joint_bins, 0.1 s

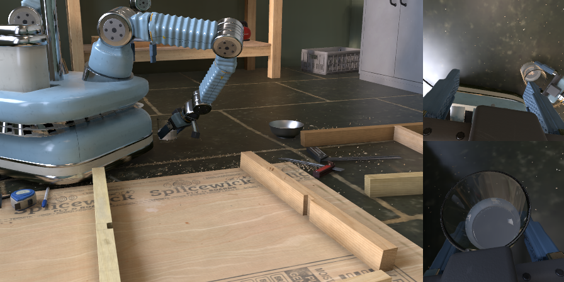R joints 68 73 29 116 -13 14 -120, 363 -180 33, 15 75 -64, 98 -21 -1, 75. L joints -46 41 -22 107 -5 43 33, 451 -9 305, 0 0 -100, 0 -100 0, 94. Torso joints 16. Camera -1192 -1176 523, 85 44 -28, 46 -89 -1

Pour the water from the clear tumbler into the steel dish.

128 125 129 131 129 128 129 176 128 128 128 128 128 128 128 255 128
